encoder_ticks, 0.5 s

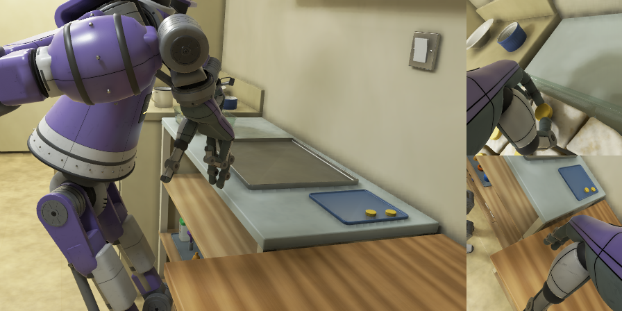R joints 139 118 -107 133 99 -88 -37, 236 -382 178, -15 -21 -97, 56 79 -26, 96, tips 15 -12 123, 23 106 124, 6 106 125, -10 40 66. L joints 93 119 -114 96 45 -41 94, 131 711 40, 0 0 -100, -9 -100 0, 10, tips 17 -29 107, 18 -63 108, 7 -44 64, -10 -42 57. Torso joints 478. Base. Camera 360 -1107 441, -8 95 -29, 99 11 7
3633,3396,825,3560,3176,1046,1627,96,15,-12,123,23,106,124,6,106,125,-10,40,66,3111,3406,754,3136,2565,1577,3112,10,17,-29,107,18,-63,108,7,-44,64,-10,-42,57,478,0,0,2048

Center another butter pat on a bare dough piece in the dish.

3633,3395,825,3560,3176,1046,1628,96,15,-12,123,23,106,124,5,106,125,-10,40,66,3134,3397,724,3125,2549,1583,3124,7,17,-30,106,18,-61,106,7,-44,64,-10,-41,58,478,0,0,2048
